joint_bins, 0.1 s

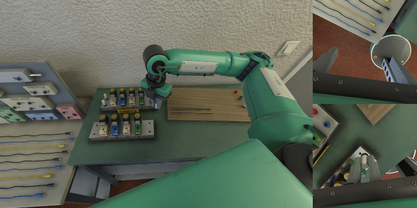R joints 85 42 -77 125 -88 101 -43, 449 -145 162, 0 -2 -100, -81 -59 1, 15. L joints 7 99 17 123 111 -104 36, 383 448 290, 0 0 -100, 0 -100 0, 110. Torso joints 621. Base. Head -20 49. Camera 128 -26 559, 62 -23 -75, -34 -94 0

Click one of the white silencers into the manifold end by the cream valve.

134 113 127 116 132 129 132 0 127 133 131 125 133 128 127 255 120 128 128 128 128 128
